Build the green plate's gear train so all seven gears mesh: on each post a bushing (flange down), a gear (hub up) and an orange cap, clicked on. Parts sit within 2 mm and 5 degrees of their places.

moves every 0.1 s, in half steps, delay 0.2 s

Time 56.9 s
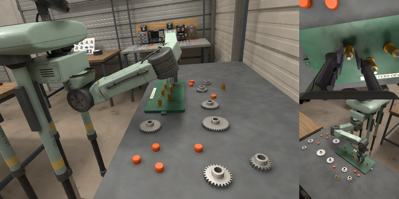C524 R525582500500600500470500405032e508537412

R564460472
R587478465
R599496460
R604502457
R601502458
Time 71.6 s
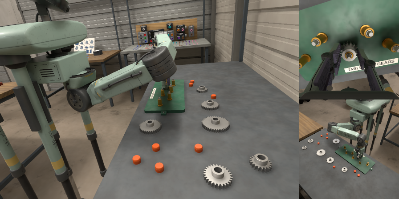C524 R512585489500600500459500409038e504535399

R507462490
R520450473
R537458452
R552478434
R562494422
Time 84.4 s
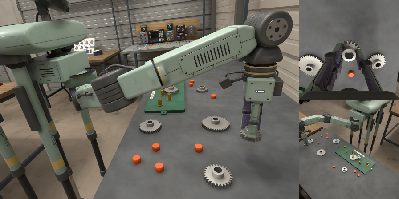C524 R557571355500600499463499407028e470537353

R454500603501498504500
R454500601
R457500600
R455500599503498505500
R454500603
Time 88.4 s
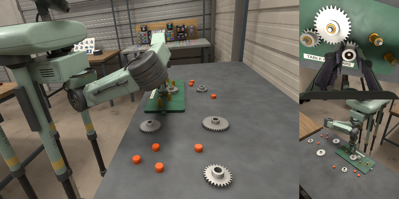C524 R507580467499600499507499400028e494534379

R499496496
R503496497
R504498499
R506498502
R503498503
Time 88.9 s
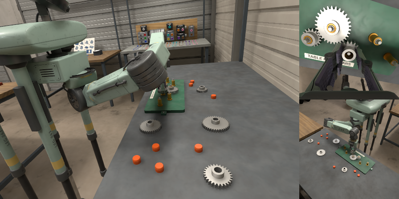C524 R507580466499600500508501400028e494535378

R501500502
R500500500501502498500
R500500500
hold
hold
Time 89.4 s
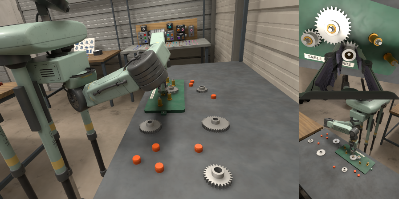C524 R507580466500600500507500400028e494534378

R500508500500502500500
R500518500500504500500
R500520500
R500516500
R500512500
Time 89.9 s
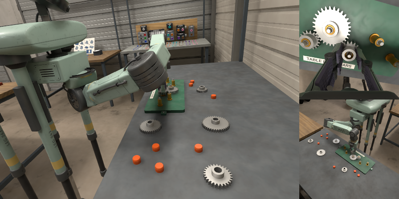C524 R507583467500600500505500400028e494535378

R500508500
hold
hold
R500504500500500500510
hold
hold
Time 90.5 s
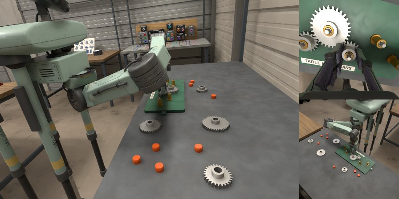C524 R507585467500600500505500400028e494536378

hold
R500494500500500500509
R500476500e493480502
R496458484e484476491
R487450457
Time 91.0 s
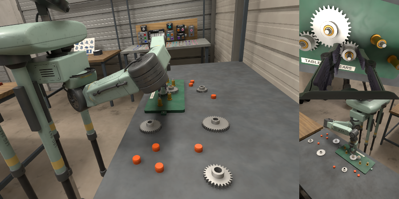C524 R507584467500600500505500400045e494535378

R482460426
R477480404
R474496393
R473500390e412516415
R471500390e390498419
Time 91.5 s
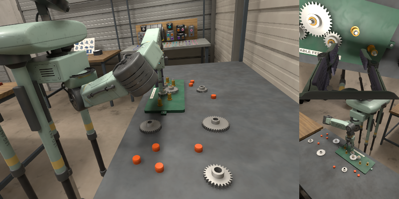C524 R503574449500600501505501400047e481537361

R472500388e375490427
R472502388e377506436
R473502390e375506450
R472508392e368500460
R474518395e370500473
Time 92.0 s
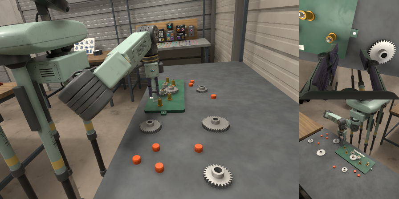C524 R495575420500600501505501400047e448538342

R480530417e394498486
R488534449e431498495
R494526477
R498512491
hold
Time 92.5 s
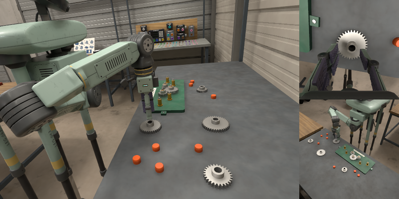C524 R489581399500600501505501400047e424539338

R500500500
hold
R500508500
R502520501
R502528501
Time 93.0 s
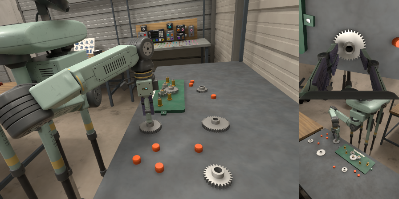C524 R489582398500600500505500400047e424539338

R500534500
R500528500500500500471
R500518500
hold
R500502500
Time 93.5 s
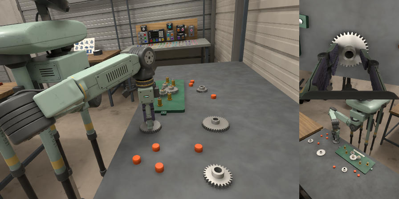C524 R489589398500600500505500400044e424543337

hold
hold
R500488500
R501468502
R506438510e509460513
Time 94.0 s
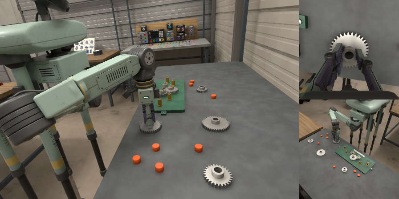C524 R489589398500600500505500400029e424543337

R510416524
R522424548
R534444570501500502500
R542470585501498504500e590444540
R543490589501498504500e603470540
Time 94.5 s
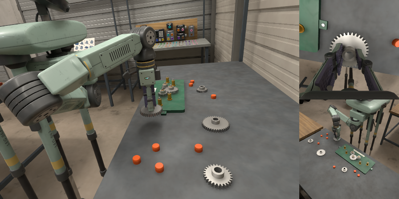C524 R494572408499600501505501400028e435530342

R544496594503498505500e617492542
R546498594505498505500e620510545
R545498596503498505500e616514552
R544500594503498505500e599502561
R541502589e581494565
